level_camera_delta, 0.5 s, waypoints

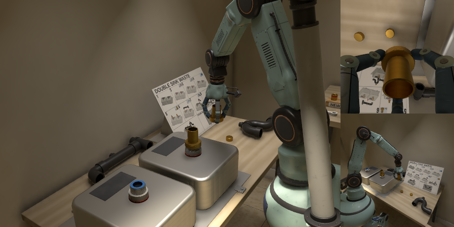R 166 552 1253, 0 100 2, -89 1 -45, 49, tips 0 -31 146, 29 17 146, -28 17 146. Base. Camera 725, -2 39 92, 100 5 0

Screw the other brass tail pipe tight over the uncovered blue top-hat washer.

R401445418498410500485t500531485i463478477m537478477 B500500500
